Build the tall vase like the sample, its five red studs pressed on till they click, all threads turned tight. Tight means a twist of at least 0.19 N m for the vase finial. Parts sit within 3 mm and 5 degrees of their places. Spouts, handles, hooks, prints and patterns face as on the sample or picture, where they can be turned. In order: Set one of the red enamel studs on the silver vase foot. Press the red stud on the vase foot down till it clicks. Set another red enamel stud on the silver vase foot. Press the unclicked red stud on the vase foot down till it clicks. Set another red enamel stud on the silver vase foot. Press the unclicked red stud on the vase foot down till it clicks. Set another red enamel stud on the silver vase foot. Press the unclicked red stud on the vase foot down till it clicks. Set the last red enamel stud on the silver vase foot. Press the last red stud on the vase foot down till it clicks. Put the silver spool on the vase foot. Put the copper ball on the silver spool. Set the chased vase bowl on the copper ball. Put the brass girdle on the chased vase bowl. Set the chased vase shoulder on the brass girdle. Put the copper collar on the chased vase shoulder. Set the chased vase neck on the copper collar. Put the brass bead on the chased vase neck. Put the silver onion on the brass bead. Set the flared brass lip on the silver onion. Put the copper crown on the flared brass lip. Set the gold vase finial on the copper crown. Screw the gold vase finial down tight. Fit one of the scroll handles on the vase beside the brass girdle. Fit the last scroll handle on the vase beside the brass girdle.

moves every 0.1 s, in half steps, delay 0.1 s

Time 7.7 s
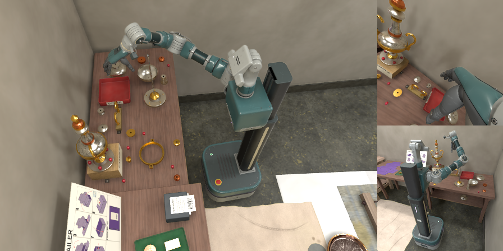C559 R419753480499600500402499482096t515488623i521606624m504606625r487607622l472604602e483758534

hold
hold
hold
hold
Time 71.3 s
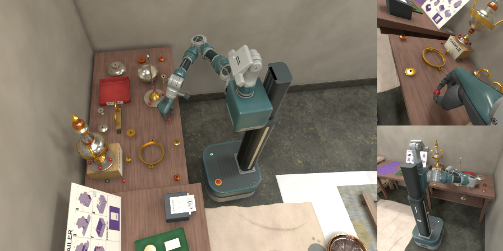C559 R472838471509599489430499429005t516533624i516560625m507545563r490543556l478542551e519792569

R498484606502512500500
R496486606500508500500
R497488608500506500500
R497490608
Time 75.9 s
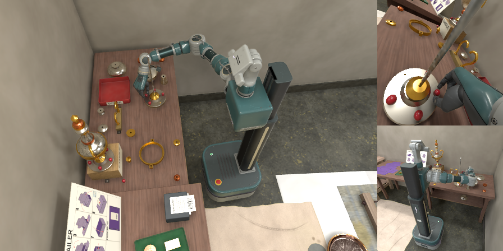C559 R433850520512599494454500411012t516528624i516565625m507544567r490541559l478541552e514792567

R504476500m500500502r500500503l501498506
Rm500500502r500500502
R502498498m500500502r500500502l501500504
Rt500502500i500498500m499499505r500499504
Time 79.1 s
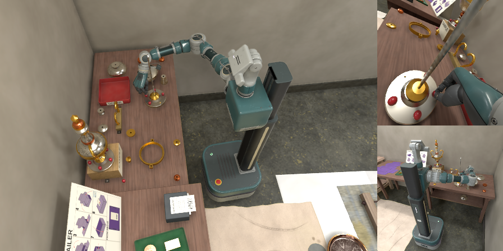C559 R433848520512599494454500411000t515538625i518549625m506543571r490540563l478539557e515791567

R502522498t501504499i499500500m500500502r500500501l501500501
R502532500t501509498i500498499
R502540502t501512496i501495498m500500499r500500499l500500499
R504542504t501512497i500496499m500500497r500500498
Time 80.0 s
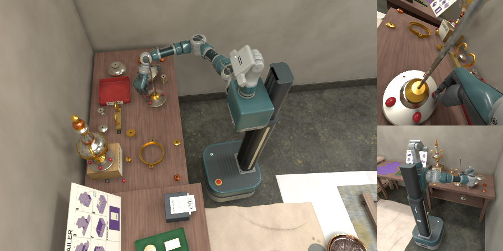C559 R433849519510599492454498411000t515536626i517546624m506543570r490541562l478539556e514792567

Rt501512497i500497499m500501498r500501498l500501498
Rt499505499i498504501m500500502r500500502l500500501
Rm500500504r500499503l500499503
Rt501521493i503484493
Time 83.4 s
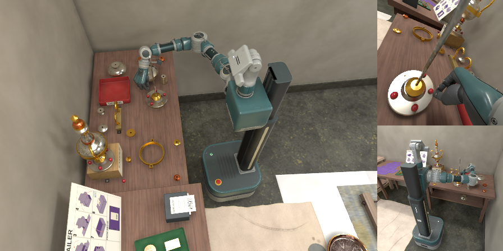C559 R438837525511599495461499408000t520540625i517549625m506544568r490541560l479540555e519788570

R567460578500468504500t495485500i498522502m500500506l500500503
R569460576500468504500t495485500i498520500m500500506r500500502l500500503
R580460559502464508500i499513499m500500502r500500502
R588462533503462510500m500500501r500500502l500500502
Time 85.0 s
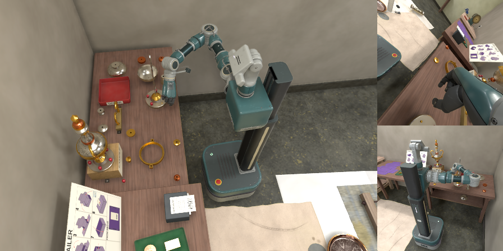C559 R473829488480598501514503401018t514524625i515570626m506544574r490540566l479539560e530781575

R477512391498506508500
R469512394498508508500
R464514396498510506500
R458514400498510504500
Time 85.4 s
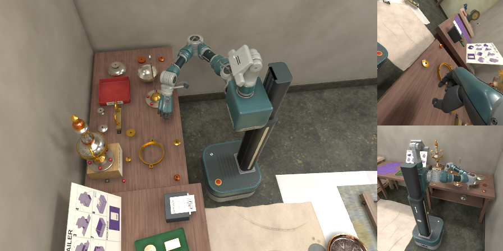C559 R467831466474597501509504400018t514524625i515570626m506544574r490540566l479539560e510791564

R452512403498510506500
R450512403498512506500
R450514403498512504500e439520416
R450514403498512504500
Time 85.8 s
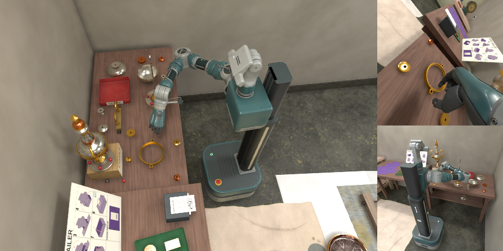C559 R457834445472596502501503400018t514524625i515570626m506544574r490540566l479539560e493799547

R450514403498512506500
R450514405498514506500
R448514405500514506500
R448514405500512506500
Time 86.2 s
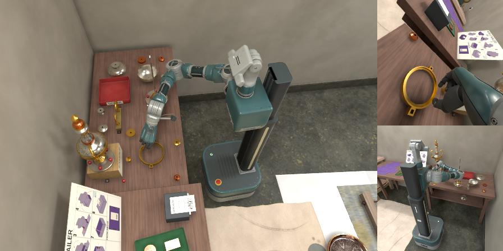C559 R445837424469595504491501400018t514524625i515570626m506544574r490540566l479539560e482802527

R448514405498512506500
R448514405498512506500
R448514405500512504500
R448514405500512504500
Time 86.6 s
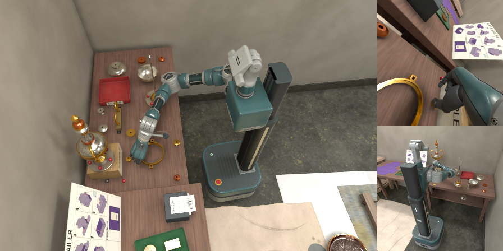C559 R433840401467594507482501402018t514524625i515570626m506544574r490540566l479539560e476804499

R448514407498512506500
R453514413498512506500
R462512430500510506500e509482409
R471508450500506504500e508476431
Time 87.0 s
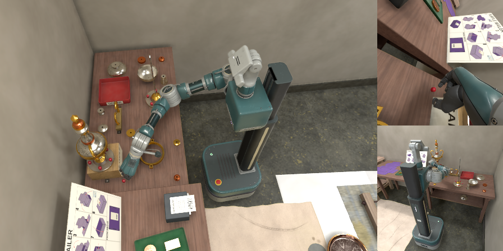C559 R424843384465593510474500403018t514524625i515570626m506544574r490540566l479539560e477803481

R482504475e504482462
hold
hold
hold
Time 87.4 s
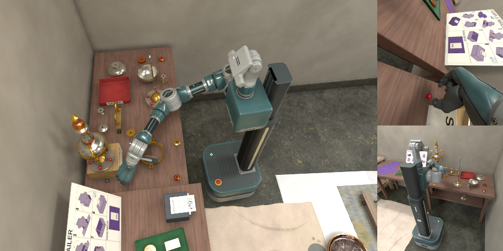C559 R420843379464593510473500404018t514524625i515570626m506544574r490540566l479539560e478799472

hold
hold
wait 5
R494520504t501502500i500498500e500500494
R486540507500502502500e502502494
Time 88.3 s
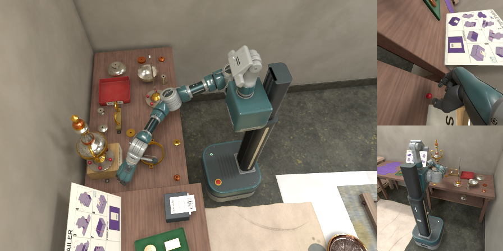C559 R420845379464593510473500404018t515524625i515570626m506544574r490540566l479539560e478799472

R482544507e502498492
R486538505e501496490
R488530505e503502490
R492524502
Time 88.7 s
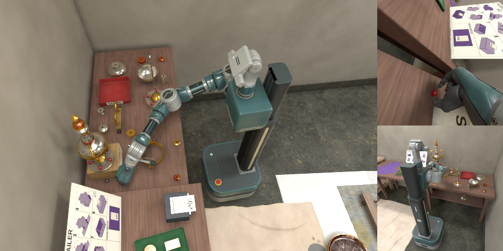C559 R416854380463592511472500404016t515526625i515569626m506544574r490540566l479539560e478799471

R496514502
hold
hold
Rt500504500i500496500
Rt500506500i500494500
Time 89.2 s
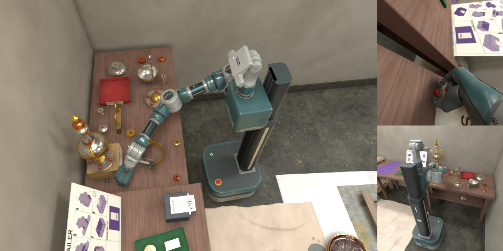C559 R415855381463592511472500404015t515526625i515568626m506544574r490540566l479539560e479800470

Ri500494500
Rt500506500i500494500
Rt500506500i500494500
Rt500504500
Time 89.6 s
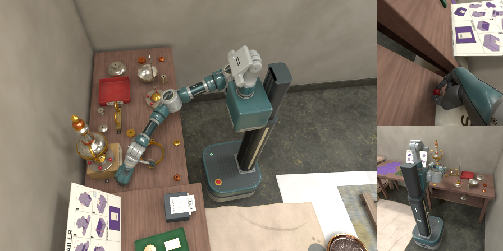C559 R415855381463592511472500404006t515532625i515562626m506544574r490540566l479539560e479800470

Rt501506498i501494498
Rt501510496i502490496m500500497r500500497l500500497
Rt501508497i501492497
R504500500t501506498i501494498m500500497r500500497
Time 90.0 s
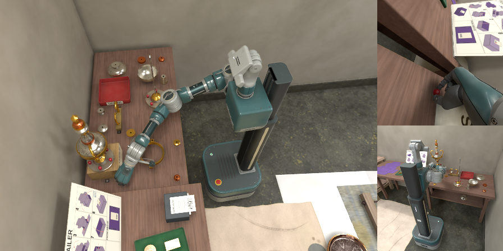C559 R415855381463592511472500404005t515532624i516561626m506544572r490540564l479539558e479800470

Rm500500497r500500497l500500498
Rm500500497l501501498
Rm500500497r500501498l501501498
R502496500
R504474500m500500497r500501498l500501498
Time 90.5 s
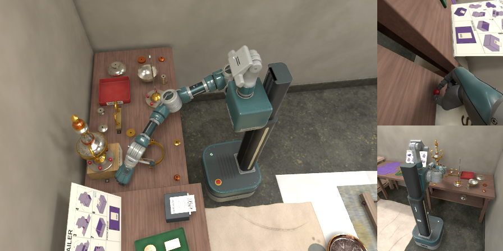C559 R415855381463592511472500404005t515532624i516561626m507544568r491541560l479540555e478800470

R512450503
R541440512500504500500
R569448522500508500500
R583464545500510500500t500507498r499501500e482486573
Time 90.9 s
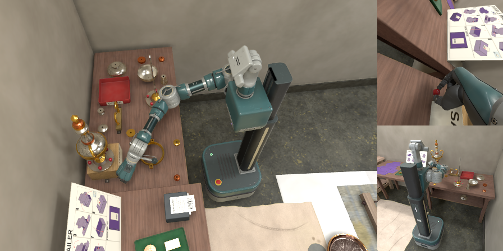C559 R423845383463592511469499405005t515532624i516561626m507544566r491541559l479541553e475796479

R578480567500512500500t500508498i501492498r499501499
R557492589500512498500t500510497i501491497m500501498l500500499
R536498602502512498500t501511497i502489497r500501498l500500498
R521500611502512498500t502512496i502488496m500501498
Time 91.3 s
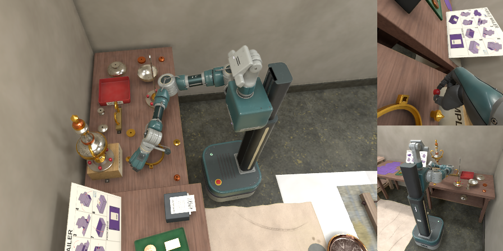C559 R436842401464592514461499408005t515532624i516560626m507545564r490542558l478541552e474796499

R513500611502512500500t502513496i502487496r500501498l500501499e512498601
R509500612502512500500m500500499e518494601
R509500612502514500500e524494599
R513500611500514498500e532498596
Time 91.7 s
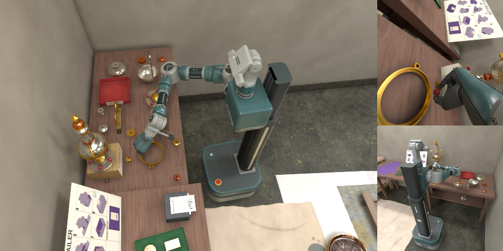C559 R438842425465592517453499412000t516539623i517554624m507545563r490543556l478542551e478795520

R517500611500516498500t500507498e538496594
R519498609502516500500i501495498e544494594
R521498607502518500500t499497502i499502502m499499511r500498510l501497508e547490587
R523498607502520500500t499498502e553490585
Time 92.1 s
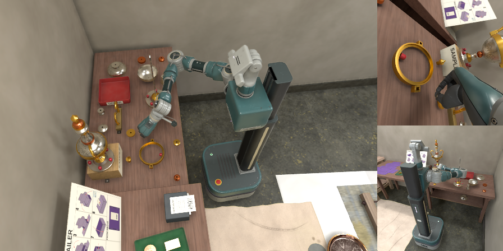C559 R441842449468592521443499418000t516540623i517553624m507544565r490542558l478541553e487794540

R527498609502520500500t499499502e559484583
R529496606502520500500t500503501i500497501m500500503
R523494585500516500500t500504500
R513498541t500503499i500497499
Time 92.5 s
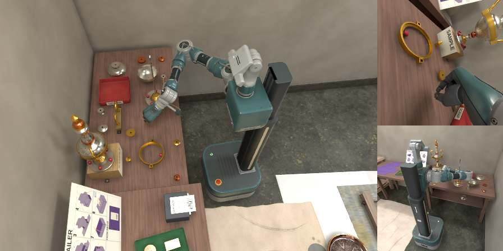C559 R446841469471592525433499426000t515540625i516553626m506544574r490541566l479539559e497791553

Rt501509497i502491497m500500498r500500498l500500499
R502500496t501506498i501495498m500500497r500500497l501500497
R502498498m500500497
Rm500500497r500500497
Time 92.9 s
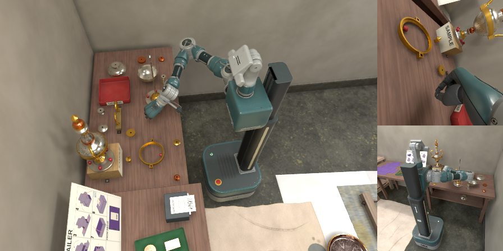C559 R447841472471592525432499427000t515541624i517552625m506544572r490541564l479539557e501790557

R504500494498498500500t500504499i500496499l500500499
R509500475496492496500t500497500i500503500m501500500r500500499l500501500
R513500455491484491500t500488500i499513500m500500503r500500502l500500502
R518500431489474483500t500483500i499517500m500500504r500499503l500500503
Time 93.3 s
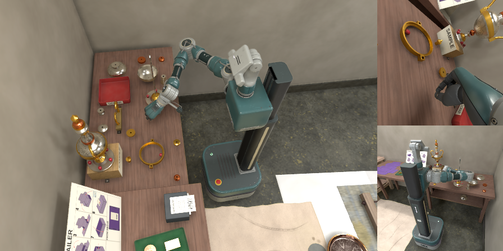C559 R448842467473594521436499423000t515538624i516555625m507544571r490540562l479539557e499791556

R521500413487466479500m500500502l500500502
R524500398484462475500m500500502r500500502l500500502
R526500394484462473500e455504445
R526500392486462471500e450504431
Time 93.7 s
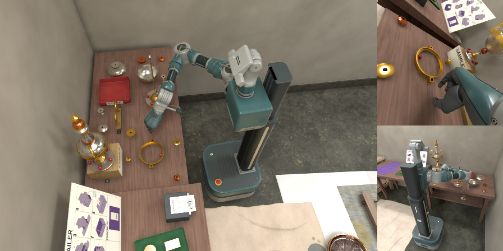C559 R453842449485599507455500411017t515524624i516569626m506544574r490540565l479539559e493792549

R526502394488462471500e451510423
R524502400490464473500
R521502413492468474500
R516502435497476480500
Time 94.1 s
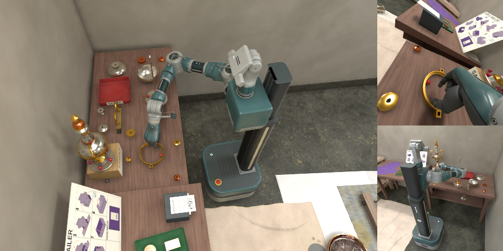C559 R458843428505600499481500402018t515524624i516570626m506544574r490540566l479539560e483794533

R511500457497484488500
R507498480
R504500494
R502500500500500500500
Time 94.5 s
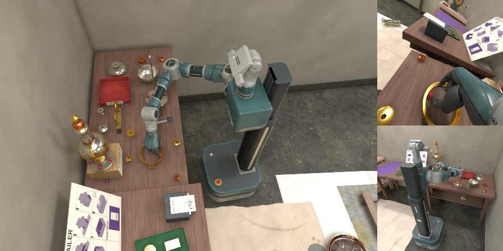C559 R460843420513599498491500400018t515524624i516570626m506544574r490540566l479539560e479796523

hold
hold
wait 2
R496504500499502488500t500502500i499499500
R486508501498504474500t500506499i500494499m500500499r500500499l500500499
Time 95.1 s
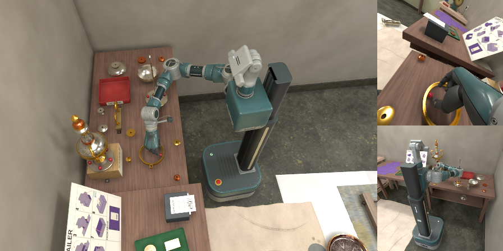C559 R460843420514599498491500400018t515524624i515570626m506544574r490540566l479539560e479797523

R478514501496506460500t500503500i500497500m499500500r500500501l501500500
R474516502493508452500t500504499i500496499m500500499r499500500l500500499
R474518504493508450500t500499500i500501500m500500501r500500501l500500501
R476516503493506452500e497526458
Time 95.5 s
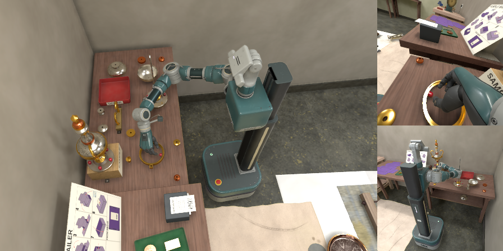C559 R457845420539592495487500401012t515528624i515566625m506543574r490540566l479539559e479802519

R480514503494506460500t500498501
R486512503496506470500
hold
R502502498500500496500
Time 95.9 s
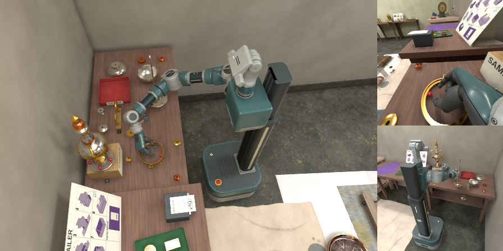C559 R453848421564576488482500402014t515526624i516567625m506543575r490540566l479539560e479807511

hold
hold
hold
R502498500
hold
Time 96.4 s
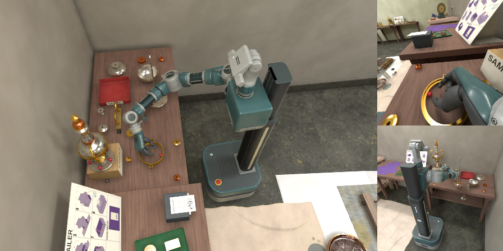C559 R453848421566575488482500402014t515526625i516567625m506543575r490540566l479539560e479807511

hold
hold
R512512495
R524524493
R528528492
